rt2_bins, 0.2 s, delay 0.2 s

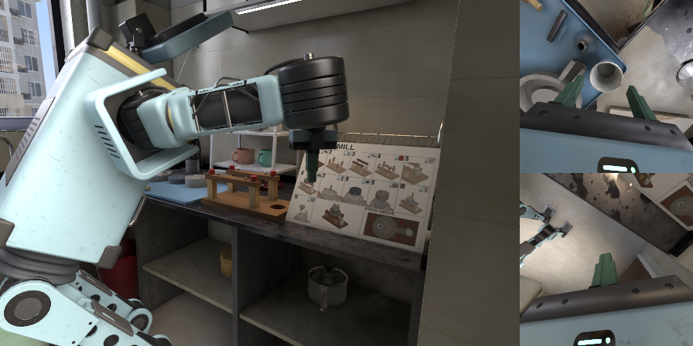R 433 -354 201, 1 -1 -100, 85 -52 1, 0. L 247 761 98, -1 -1 -100, -71 70 0, 77. Base. Camera -155 -873 363, 62 76 -19, 78 -63 1

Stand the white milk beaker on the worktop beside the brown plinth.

0 128 128 128 128 128 128 255 128 127 119 128 128 128 75 128 128 128
